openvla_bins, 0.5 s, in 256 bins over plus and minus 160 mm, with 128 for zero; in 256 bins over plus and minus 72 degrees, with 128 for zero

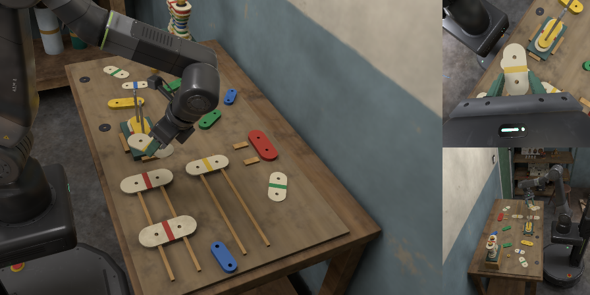R -150 -8 991, -48 47 74, 47 -57 67, 51. Camera 823, 4 -74 -67

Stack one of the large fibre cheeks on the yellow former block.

102 59 156 127 153 151 87
